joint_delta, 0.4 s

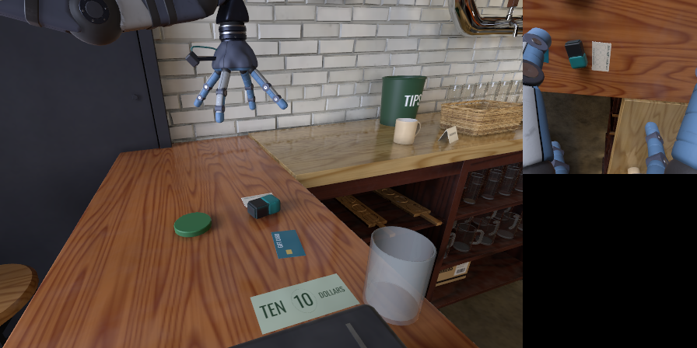R joints -16 66 46 0 -111 -33, 562 157 241, 0 0 -100, 65 76 0, 150, tips 0 -86 146, 114 0 129, 0 85 147, -115 0 129. Torso joints 678. Base. Camera 413 -479 345, 28 88 -39, 95 -32 -4

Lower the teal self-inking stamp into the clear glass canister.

R500500501502499498500t500500500m500500500r500500500 B590439519
